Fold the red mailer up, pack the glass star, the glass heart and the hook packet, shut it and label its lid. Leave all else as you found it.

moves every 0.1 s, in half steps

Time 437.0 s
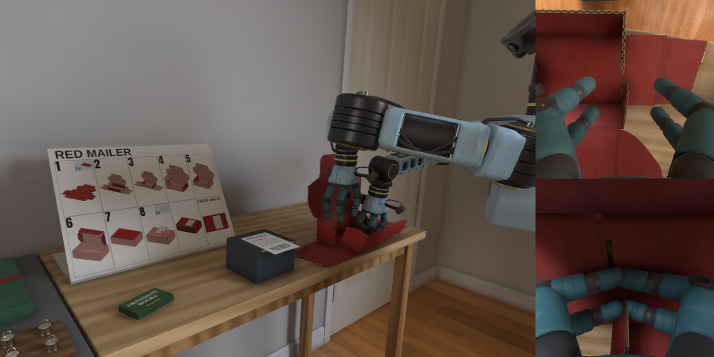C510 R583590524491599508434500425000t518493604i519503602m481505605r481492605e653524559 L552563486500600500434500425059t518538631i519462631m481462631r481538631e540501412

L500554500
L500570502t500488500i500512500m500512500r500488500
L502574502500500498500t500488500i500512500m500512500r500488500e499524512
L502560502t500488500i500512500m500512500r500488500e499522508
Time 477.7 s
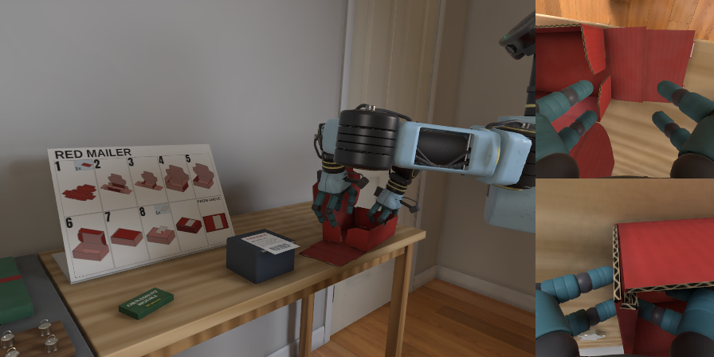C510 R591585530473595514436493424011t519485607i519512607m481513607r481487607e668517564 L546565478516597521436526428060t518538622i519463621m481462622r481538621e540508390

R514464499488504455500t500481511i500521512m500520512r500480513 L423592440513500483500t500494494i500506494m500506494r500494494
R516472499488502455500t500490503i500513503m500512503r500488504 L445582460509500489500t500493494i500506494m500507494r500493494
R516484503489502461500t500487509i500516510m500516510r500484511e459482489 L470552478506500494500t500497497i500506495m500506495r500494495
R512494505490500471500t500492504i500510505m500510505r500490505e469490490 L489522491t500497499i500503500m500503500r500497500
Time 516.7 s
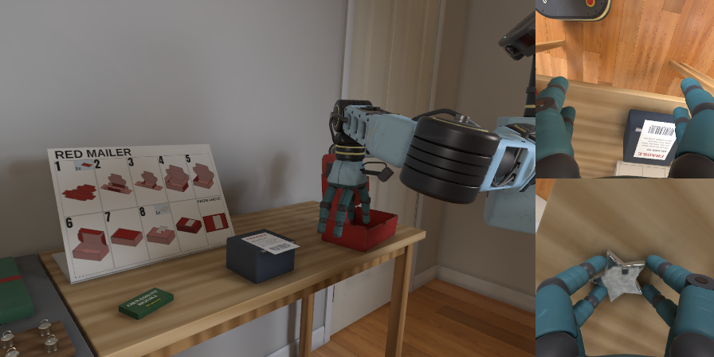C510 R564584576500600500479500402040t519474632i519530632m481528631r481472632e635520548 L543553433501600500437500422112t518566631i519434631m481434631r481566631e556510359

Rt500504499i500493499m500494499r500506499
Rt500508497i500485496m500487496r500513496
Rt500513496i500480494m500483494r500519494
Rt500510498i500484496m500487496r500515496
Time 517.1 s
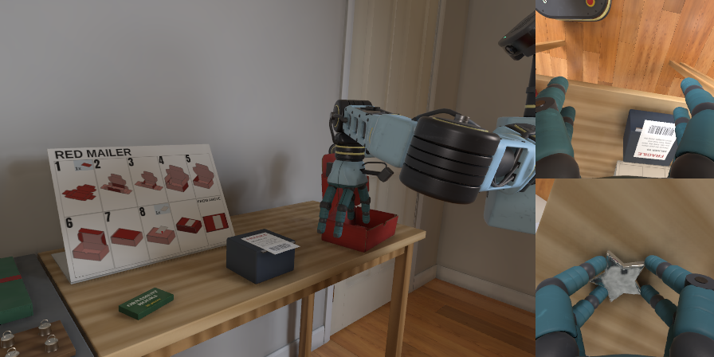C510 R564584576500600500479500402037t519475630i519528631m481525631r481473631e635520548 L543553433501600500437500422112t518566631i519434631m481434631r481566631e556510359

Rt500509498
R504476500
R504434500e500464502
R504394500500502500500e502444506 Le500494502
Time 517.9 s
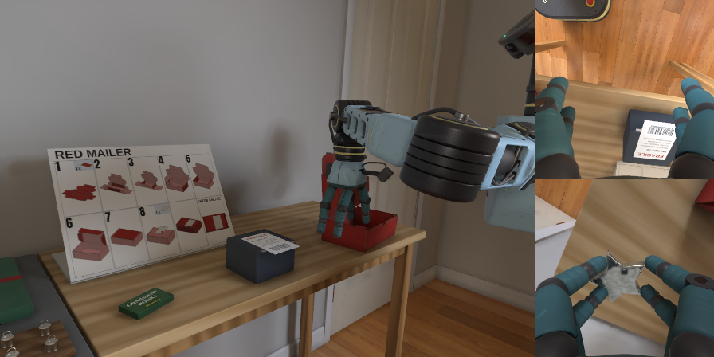C510 R568560574499600500472500404037t519475631i519528631m481525631r481473631e640509552 L543553433501600500437501422112t518566631i519434631m481434631r481566631e556509359

R608460449498524498500i500478493m500481494
R624484442498524498500t500512496e631494558
R627494438498524498500m500482494e630498546
R627498436498524498500e623498532
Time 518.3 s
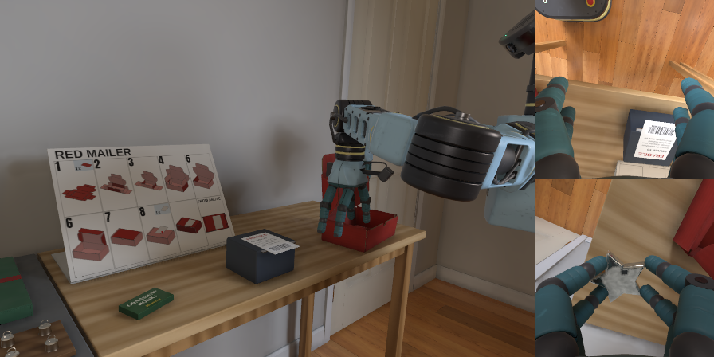C510 R584557567499600501461501408037t519475630i519528631m481525631r481473631e661507562 L543553433501600500437500422112t518566631i519434631m481434631r481566631e556509359

R627500436496524498500e616500521
R623500432496526498500
R614500425496526498500
R581500411496526496500
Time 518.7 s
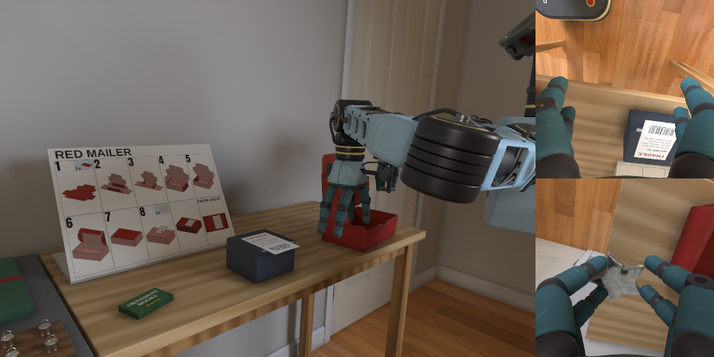C510 R606556554499600501447500415037t519475630i519528631m481525631r481473631e680507565 L543553433501600500437500422112t518566631i519434631m481434631r481566631e556510359

R532500395498524496500
R485500385498522496500
R452500377498518498500
R434502381e393488489
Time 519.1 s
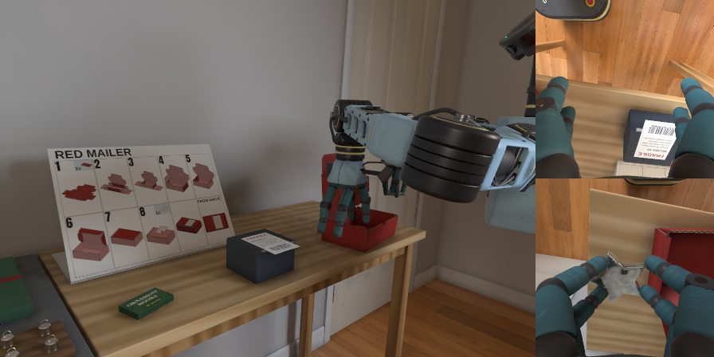C510 R604556536500600501437501422037t519475630i519528631m481525631r481473631e677507565 L543553433501600500437500422112t518566631i519434631m481434631r481566631e556509359

R425504386498506500500e382488479
R411508397e373492468
R400514410e372500458
R400534432e386510455
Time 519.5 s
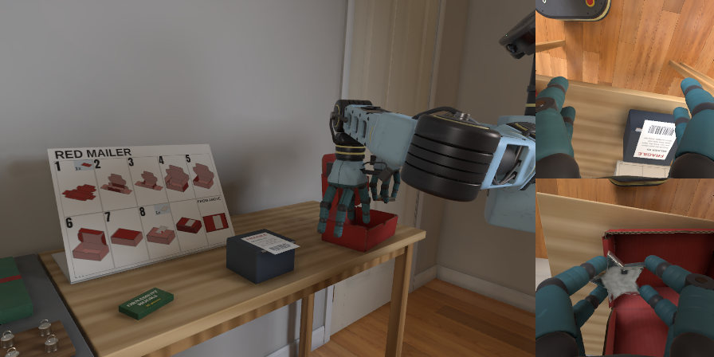C510 R589558520501600500436501423037t519476630i519528631m481525631r481473631e657505561 L543553433501600500437500422112t518566631i519434631m481434631r481566631e556509359

R414562457
R440592479
R467616495
R488612501
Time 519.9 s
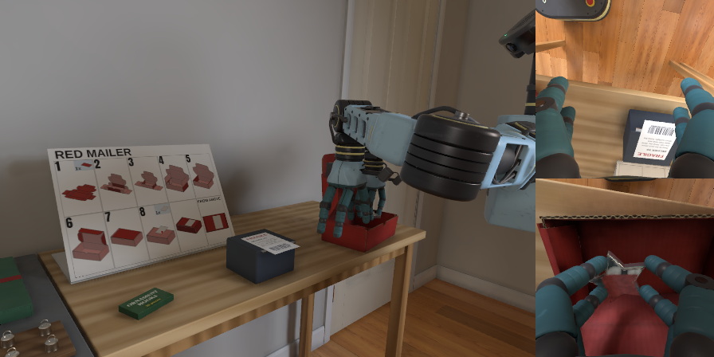C510 R580570516501600500436501423037t519476630i519528631m481525631r481473631e645511555 L543553433501600500437500422112t518566631i519434631m481434631r481566631e556509359

R498588502
R502556500
R502532500
R502516500t500506499i500489498m500491498r500511498
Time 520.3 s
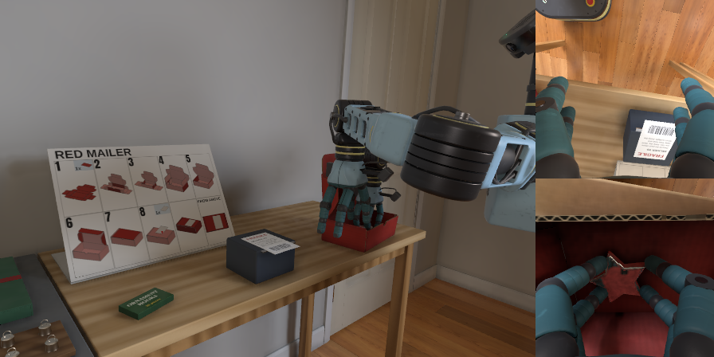C510 R579582517501600500436500423037t519476630i519528631m481525631r481473631e644516555 L543553433501600500437500422112t518566631i519434631m481434631r481566631e556509359

R502508500t500499500i500499500m500501500r500500499
Rt500498500i500502500m500502500r500498500
Rt500496500i500504500m500504500r500496500
Rt500496500i500504500m500504500r500496500
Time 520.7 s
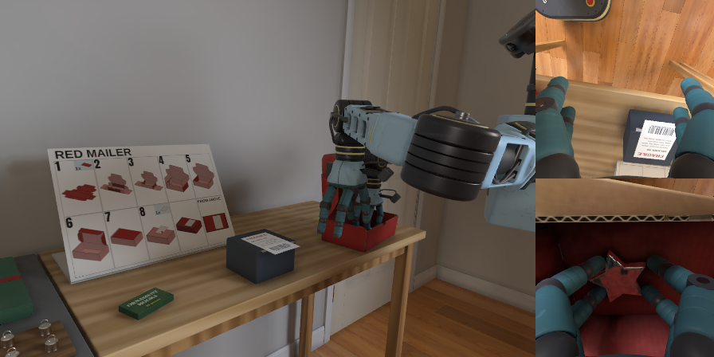C510 R579583517500600500436500423043t519472630i519531631m481528631r481470631e645517555 L543553433501600500437500422112t518566631i519434631m481434631r481566631e556509359

hold
Rt500497500i500501500m500503500r500498500
hold
Rm500502500
Rt500499501i500499500
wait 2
R502454494e500474502 Lt500488500i500512500m500512500r500489500
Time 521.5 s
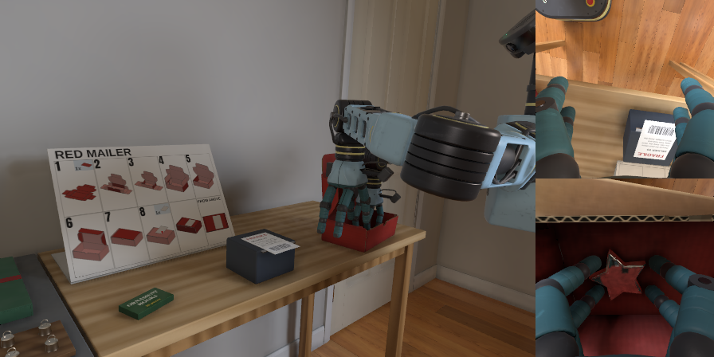C510 R579583517500600500436500423048t519468631i519533631m481531631r481468631e645517555 L543553433501600500437500422112t518566631i519434631m481434631r481566631e556509359

R503412488e496456498 Lr500488500
R515380491e508442505 Lt500488500i500511500m500512500
R534380501 Lt500489499i500510499m500511499r500490499
R564408527 Lt500488500i500510500m500511500r500490500
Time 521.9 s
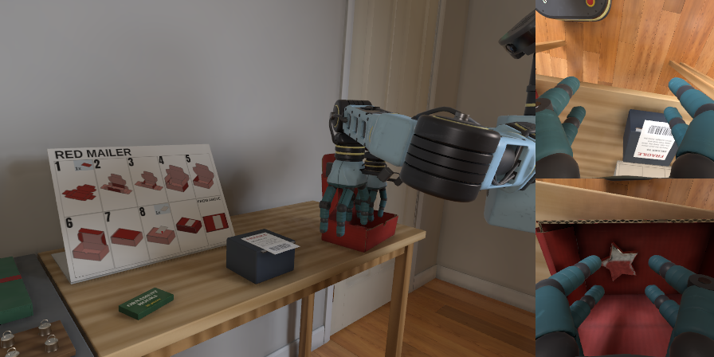C510 R581568515500600500436500423048t519468631i519532631m481531631r481468631e646509556 L543553433501600500437500422089t518551631i519447632m481448631r481553631e556509359

R593440553 Lt500488500i500511500m500512500r500489500
R612466569 Lt500494500i500511500m500511500r500489500
R621476577 Lt500495500i500509500m500505500r500491500
R621482577e639500531 Lt500497500i500504500m500505500r500496500
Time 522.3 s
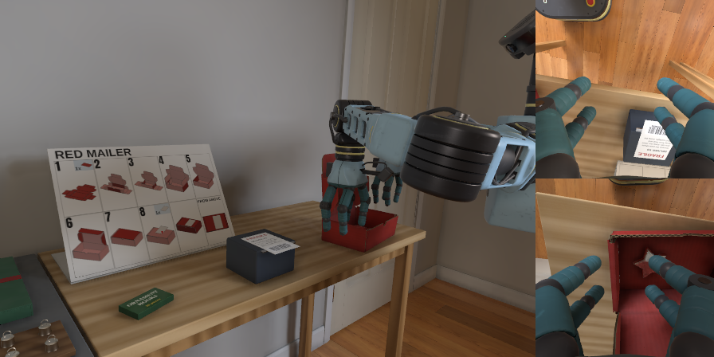C510 R596559525499600500436499423048t519468631i519532631m481531631r481468631e663507563 L543553433501600500437501422066t519541631i519459631m481460631r481541631e556509359

R621484577e642500519 Lt500499500i500500499m500501500r500500499
R621484577500498498500e647502506 Lt500494500i500507500m500509500r500493500
R623484578e646506492 Lt500499500i500502500m500501500r500498500
R623482578 Lt500495500i500507500m500507500r500493500
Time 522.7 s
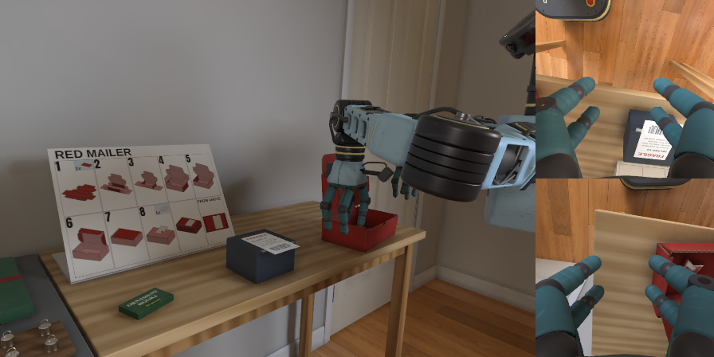C510 R615557537498600500436499423048t519468631i519532631m481531631r481468631e687507565 L543553433501600500437501422057t519536631i519463631m481464631r481537631e556509359

R623482576 Lt500502500i500499500m500498500r500501500
R623484576
R616486573
R584490551
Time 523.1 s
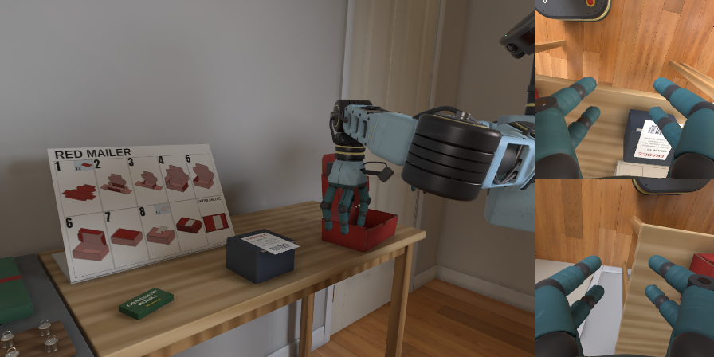C510 R634554550498600499437499423048t519468631i519532631m481531631r481468631e711510559 L543553433501600500437500422059t519538631i519463631m481463631r481537631e556509359

R548494528
Lm500499500
hold
hold
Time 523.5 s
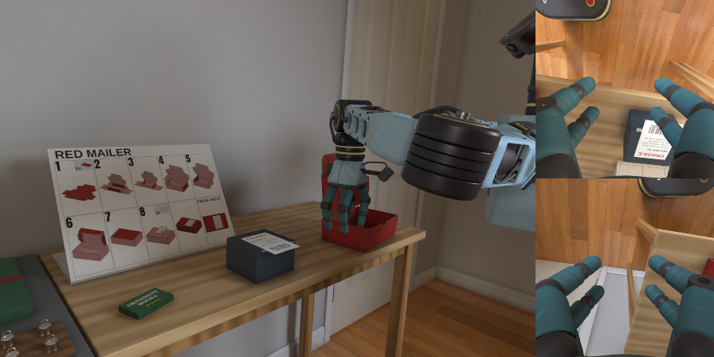C510 R640553554499600499437499423048t519468631i519532631m481531631r481468631e716510556 L543553433501600500437500422059t519538631i519462631m481463631r481538631e556509359

hold
B502502496
R502498498500498500500 B507507485
B515513469
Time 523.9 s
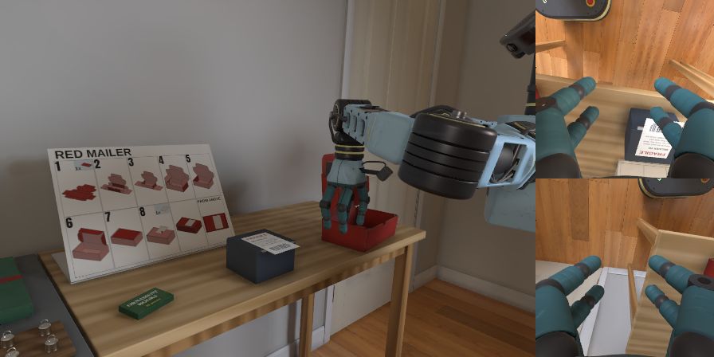C510 R641553554499600500435499424048t519468631i519532631m481531631r481468631e716510555 L542553435500600500436500423059t519538631i519462631m481462631r481538631e553509360

R496500498 B523520453
B530525440
R496500500 B534529431
B536530427
